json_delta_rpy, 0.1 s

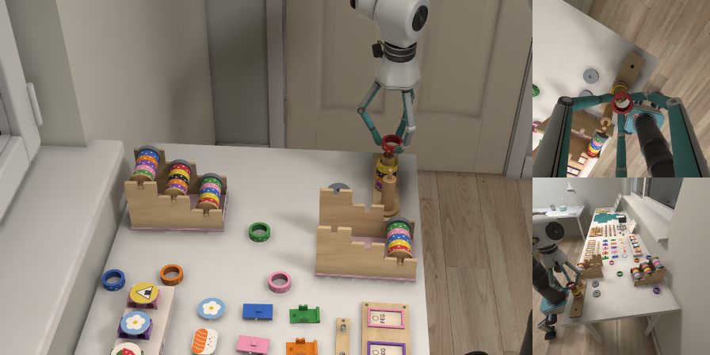R 286 -342 134, 0 0 -100, -96 28 0, 36, tips 0 -22 198, 22 14 199, -22 13 199. Base. Camera 713 891 1115, -10 -76 -64, -99 15 -2

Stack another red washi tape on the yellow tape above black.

{"arm": {"grip": 0.12, "thumb": {"thumb_x": 0.0, "thumb_y": -1.1, "thumb_z": 0.8}, "index": {"index_x": 0.5, "index_y": -1.3, "index_z": 0.0}, "middle": {"middle_x": 1.0, "middle_y": 0.2, "middle_z": -0.4}}}
